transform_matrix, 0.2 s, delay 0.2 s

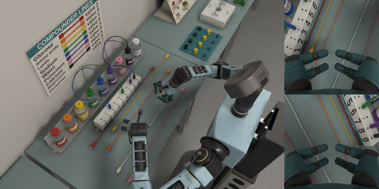R 449 -74 67, 44 29 -85, 85 -43 30, 14, tips 19 -15 110, 19 15 109, -19 15 109, -19 -15 109. L 450 165 85, 34 -38 -86, -91 -36 -21, 13, tips 19 15 109, 19 -15 109, -19 -15 109, -19 15 109. Base. Camera 109 665 1281, 29 -48 -83, -85 -53 1
right matrix: 0.278 0.852 0.444 0.449 0.854 -0.431 0.292 -0.074 0.440 0.298 -0.847 0.067; gripper: 0.014; thumb: 0.019 -0.015 0.110; index: 0.019 0.015 0.109; middle: -0.019 0.015 0.109; ring: -0.019 -0.015 0.109
left matrix: 0.226 -0.911 0.345 0.450 -0.852 -0.356 -0.383 0.165 0.471 -0.207 -0.857 0.085; gripper: 0.013; thumb: 0.019 0.015 0.109; index: 0.019 -0.015 0.109; middle: -0.019 -0.015 0.109; ring: -0.019 0.015 0.109
base: 0.000 0.000 0.000

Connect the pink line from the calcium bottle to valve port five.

right matrix: 0.151 0.966 0.208 0.403 0.968 -0.188 0.168 -0.122 0.202 0.175 -0.964 0.056; thumb: 0.019 -0.015 0.109; middle: -0.019 0.016 0.109; ring: -0.019 -0.016 0.109
left matrix: 0.153 -0.976 0.153 0.393 -0.961 -0.183 -0.207 0.247 0.230 -0.115 -0.966 0.066
